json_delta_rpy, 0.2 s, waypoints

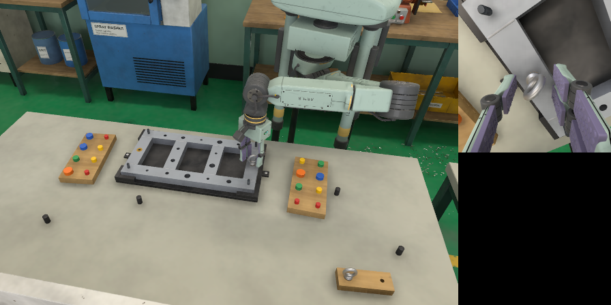R 552 -60 67, 0 0 -100, -24 -97 0, 42. Base. Camera 1320 262 806, -67 -35 -66, -47 88 1

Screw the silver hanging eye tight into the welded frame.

{"arm": {"position": {"x": -0.5, "y": 0.3, "z": 0.2}, "rotation": {"roll": 0.0, "pitch": 0.0, "yaw": 52.3}}, "base": {"forward": 0.2, "left": 0.5, "turn_left": 0.0}}
